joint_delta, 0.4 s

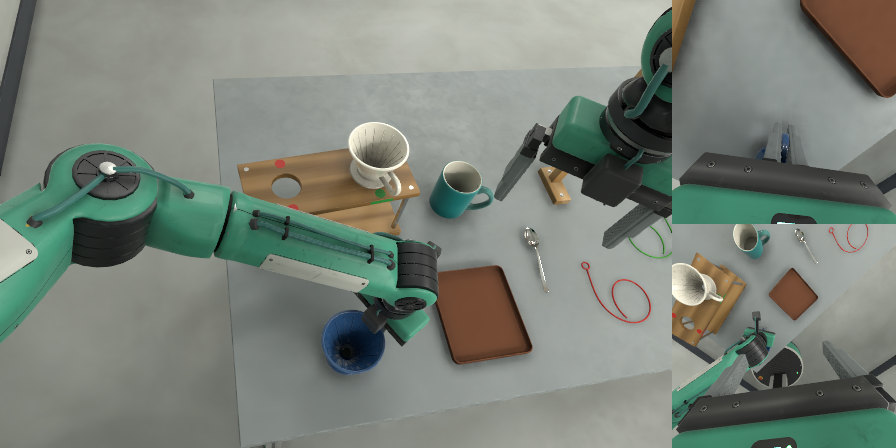R joints 105 34 -93 82 -78 97 -132, 665 -197 400, 0 0 -100, 0 -100 0, 110. L joints 75 -1 -104 65 81 -71 -135, 610 -92 32, 1 1 -100, -41 -91 -1, 8. Torso joints 670. Camera 305 -51 786, 51 12 -85, 42 -90 12

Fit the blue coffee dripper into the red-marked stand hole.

R499500500501500499501500 L555542533547531451488492 T501
